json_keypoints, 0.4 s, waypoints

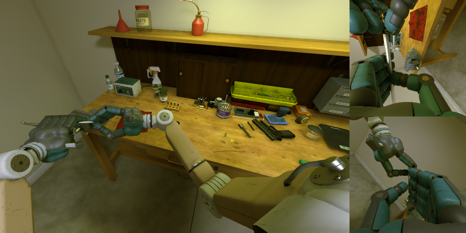R 624 28 286, 40 92 0, 68 -30 67, 0, tips 0 -13 180, 43 13 184, 14 13 184, -14 13 184, -43 13 184. L 669 140 249, 81 -36 -46, -42 19 -89, 0, tips 0 -29 148, 43 -48 185, 14 -48 185, -14 -48 185, -43 -48 185. Camera 95 -39 694, 67 -36 -65, -46 -89 0
{"right": {"points": [575.2, -81.9, 286.0, 616.6, 31.0, 279.6, 630.4, 24.8, 293.2], "thumb": [0.0, -13.0, 179.7], "index": [42.7, 13.1, 184.1], "middle": [14.2, 13.1, 184.1], "ring": [-14.2, 13.1, 184.1], "little": [-42.7, 13.1, 184.1]}, "left": {"points": [571.7, 182.9, 303.7, 665.1, 141.5, 240.0, 673.4, 137.8, 257.8], "thumb": [0.0, -28.7, 148.1], "index": [42.7, -47.7, 185.3], "middle": [14.2, -47.7, 185.3], "ring": [-14.2, -47.7, 185.3], "little": [-42.7, -47.7, 185.3]}}

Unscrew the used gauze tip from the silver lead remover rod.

{"right": {"points": [580.0, -84.5, 284.9, 628.3, 25.4, 274.5, 628.0, 25.5, 294.5], "thumb": [0.0, -11.4, 179.0], "index": [42.7, 5.4, 181.7], "middle": [14.2, 5.4, 181.7], "ring": [-14.2, 5.4, 181.7], "little": [-42.7, 5.4, 181.7]}, "left": {"points": [571.7, 182.5, 304.0, 665.3, 141.3, 240.3, 673.6, 137.6, 258.1], "thumb": [0.0, -34.1, 145.5], "index": [42.7, -36.7, 184.0], "middle": [14.2, -36.7, 184.0], "ring": [-14.2, -36.7, 184.0], "little": [-42.7, -36.7, 184.0]}}
